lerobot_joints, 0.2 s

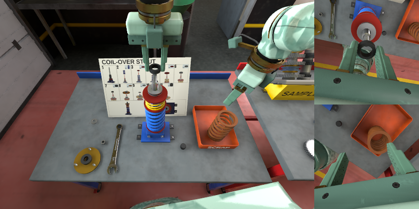R joints 131 72 -122 128 123 -92 41, 394 -303 308, 9 7 -99, 64 -77 0, 70. L joints 123 0 -100 79 149 -104 99, 452 -61 405, 1 1 -100, -17 -98 -1, 31. Torso joints 312. Base. Head -10 53. Camera 149 -13 639, 59 -11 -80, -17 -98 0
{"right_j1.pos": 130.9, "right_j2.pos": 71.5, "right_j3.pos": -122.0, "right_j4.pos": 128.3, "right_j5.pos": 123.2, "right_j6.pos": -92.4, "right_j7.pos": 41.4, "right_grip.pos": 64, "left_j1.pos": 123.3, "left_j2.pos": -0.3, "left_j3.pos": -99.5, "left_j4.pos": 78.8, "left_j5.pos": 148.8, "left_j6.pos": -104.4, "left_j7.pos": 98.9, "left_grip.pos": 28, "t1.pos": 312.0, "forward.pos": 0.0, "left.pos": 0.0, "turn_left.pos": 0.0, "pan.pos": -10.1, "tilt.pos": 53.0}

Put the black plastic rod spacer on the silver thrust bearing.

{"right_j1.pos": 130.9, "right_j2.pos": 71.5, "right_j3.pos": -122.0, "right_j4.pos": 128.3, "right_j5.pos": 123.2, "right_j6.pos": -92.4, "right_j7.pos": 41.3, "right_grip.pos": 64, "left_j1.pos": 122.3, "left_j2.pos": -0.1, "left_j3.pos": -99.9, "left_j4.pos": 79.4, "left_j5.pos": 147.3, "left_j6.pos": -103.4, "left_j7.pos": 98.8, "left_grip.pos": 0, "t1.pos": 312.0, "forward.pos": 0.0, "left.pos": 0.0, "turn_left.pos": 0.0, "pan.pos": -9.9, "tilt.pos": 53.0}
